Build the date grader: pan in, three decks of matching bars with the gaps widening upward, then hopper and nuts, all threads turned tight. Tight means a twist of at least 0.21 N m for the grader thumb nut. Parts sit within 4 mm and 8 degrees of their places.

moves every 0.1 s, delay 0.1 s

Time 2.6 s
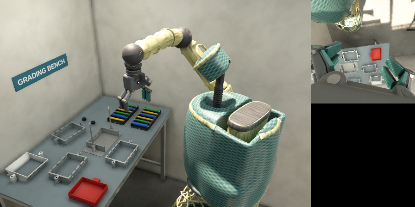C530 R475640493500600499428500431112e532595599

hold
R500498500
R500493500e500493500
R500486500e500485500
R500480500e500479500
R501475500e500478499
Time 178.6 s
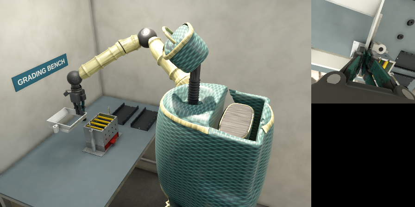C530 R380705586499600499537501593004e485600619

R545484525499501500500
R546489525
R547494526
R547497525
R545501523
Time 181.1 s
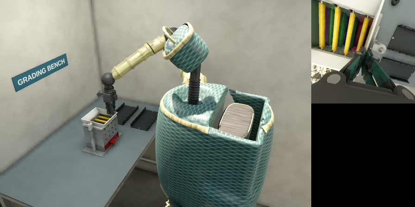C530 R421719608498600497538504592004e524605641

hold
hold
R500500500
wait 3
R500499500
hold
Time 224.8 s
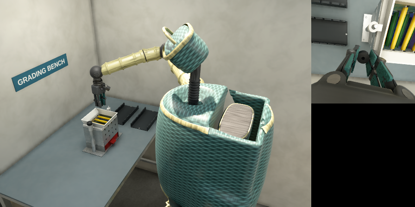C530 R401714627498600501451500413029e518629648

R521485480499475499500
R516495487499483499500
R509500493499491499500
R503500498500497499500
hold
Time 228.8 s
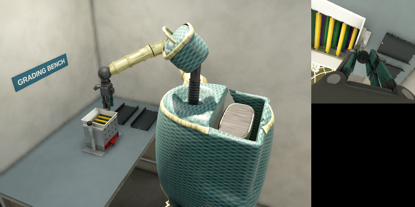C530 R415712618499600500539500592029e527616646

R500502499500554500500
R500501499500553499500
R500501499499553499500e496491495
R500501499499553500500
R500501499500554500500
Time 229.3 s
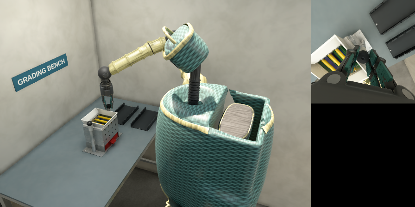C530 R415712618499600500598501518029e526610643

R500501499500554500500
R500501499500553500500
R500501499500546499510
R500501499500510500508
R500501499500471500500e504512507
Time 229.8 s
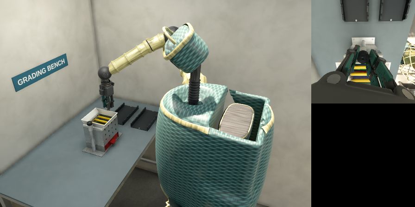C530 R415712618499600500577501436029e523602639

R501500500500451500500
R500500501500447500500
R499500499500447500500
R500499498500447500500
R501499499500447500500
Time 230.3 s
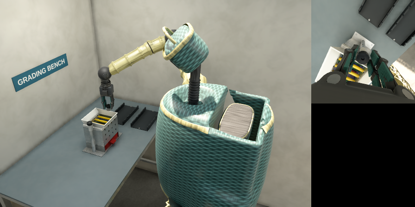C530 R415713618499600500600501500037e525609643

R501500500500447500500
R500500500500448501500
R500500500500448500500
R500499499501447500500
R499499499501447500500e502512505
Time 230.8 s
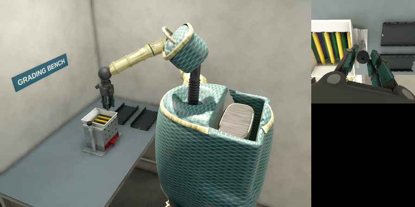C530 R416713618499600499564501577037e527615646

R500500499500448500500
R500501500500448500500
R500500500500447500500
R500500500500447500500
R499499499500448500500
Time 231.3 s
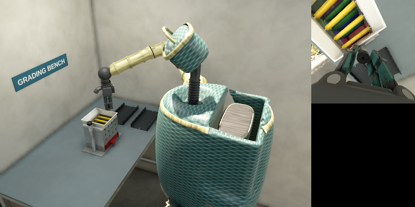C530 R416713618499600500472500596037e528620648

R500500499500448500500
R500500500500448500500
R500500500500447500500
R499499499500447500500
R499499499500448500500e501509503
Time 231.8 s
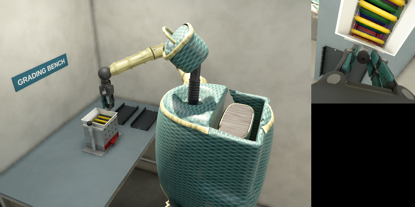C530 R416713618499600500402499521037e529624649

R500500499501448500500
R500500499501447500500
R500500499500447500500
R500500499500448500500
R500500499500447500500
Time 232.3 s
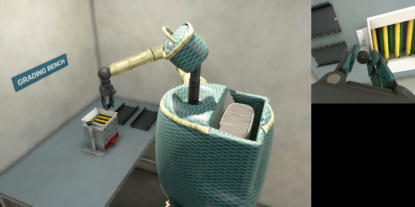C530 R415713618499600500428499431037e529627650

R500499500500451500500
R500499500500469500500
hold
hold
hold
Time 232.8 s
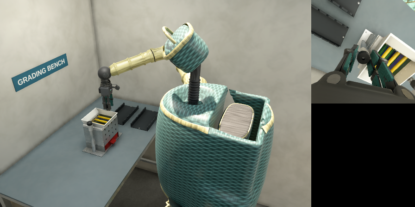C530 R415713618499600500486500401037e530629650

R500500499500522500487e500501500
R500500499500543500500
R500500499500552500500
R500500500500553500500
R500500500500553500500
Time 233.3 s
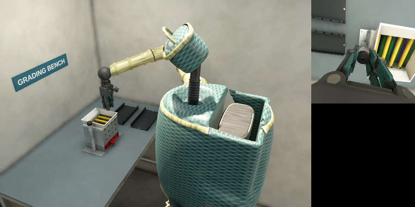C530 R415713618499600500440499420028e529628650

R500500500500553500500
R500500500500553500500e499496499
R500500500500554500500
R500500500500553500500
R500500500500553500500
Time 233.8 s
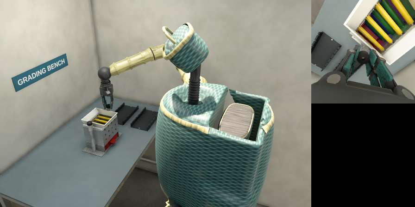C530 R415713618499600500400499506028e529625649

R500500500500553500500
R500500500500553500500
R500500500500553500500e499495498
R500500499500553500500
R500500499500553500500
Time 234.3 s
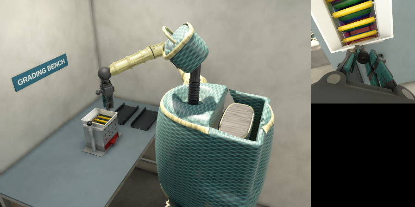C530 R415713618499600500449500586028e528621648

R500500499500553500500
R500500499500553500500
R500500499500554500500
R500500499500553500500
R500500499500553500500e499493497
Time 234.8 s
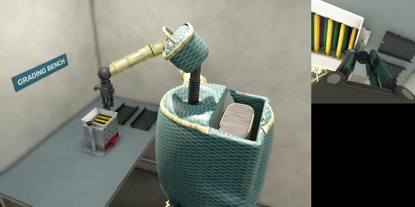C530 R415713618499600500544500590028e527616646

R500500499500553500500
R500500499500553500500
R500500499500553500500
R500500499500553500500
R500500499500553500500
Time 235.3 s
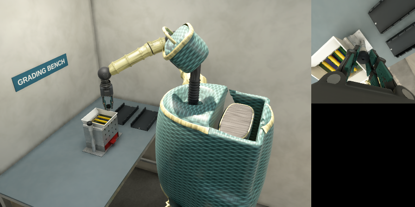C530 R415713618499600500599501514028e525610643

R500500499500553500500
R500500499500553500500e496488494
R500500499500546500510
R500500499500510500509
R500500499500471500500
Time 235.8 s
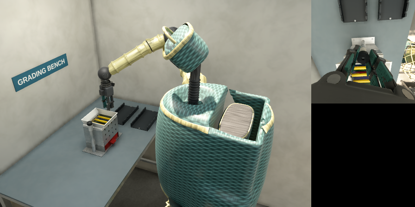C530 R415713618499600500569500428028e523603640

R500499500500451500500
R501500500500448500500
R500500499500447500500
R500499499500447500500
R500499499500447500500
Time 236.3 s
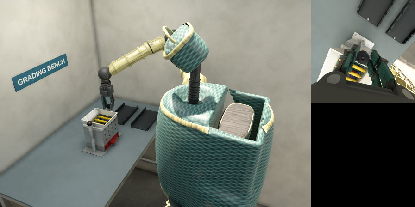C530 R416713618499600500600501496037e525609643

R500499500500448501500e504514506
R500500500500448501500
R501501500500448500500
R500499499501447500500
R499500499501447500500
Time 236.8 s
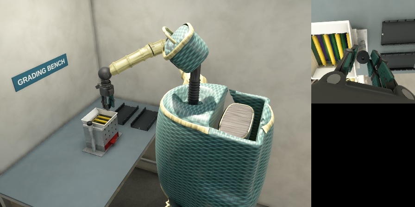C530 R416713618499600500560501580037e527615646

R500500499500447500500
R500500500500448500500e503512505
R500499500500448500500
R500500500500448500500
R500499500500447500500
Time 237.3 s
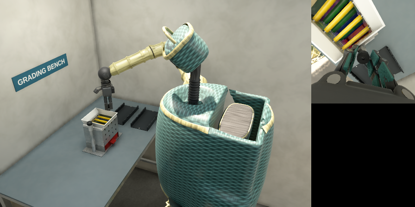C530 R416713618499600500467500594037e528620648

R500500499500448500500
R499500499500448500500
R499500500501448500500
R500499500501447500500e502509503
R500499499500447500500
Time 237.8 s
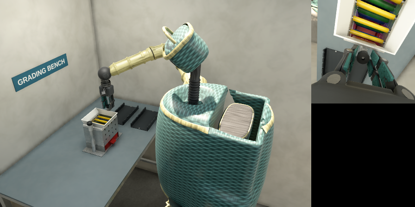C530 R415713618499600500403499526037e529624649

R500500499500447500500
R499500499500448500500
R500500499500448500500
R500500499500448500500
R500499499501447500500
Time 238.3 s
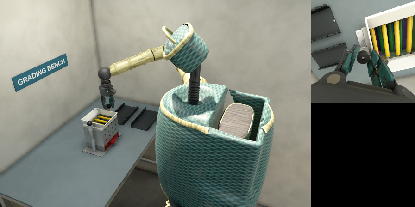C530 R415713618499600500424499435037e529628650

R500500499501451500500
R500500499500469500500
hold
R500499500500498500500
hold
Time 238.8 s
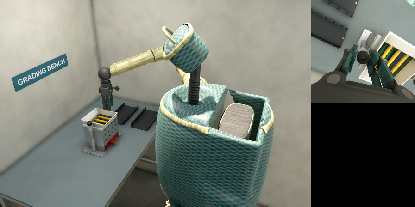C530 R415713618499600500480500402037e530629651

hold
R500500499500522500487e500501500
R500500499500544500500
R500500499500553500500
R500499500500554500500
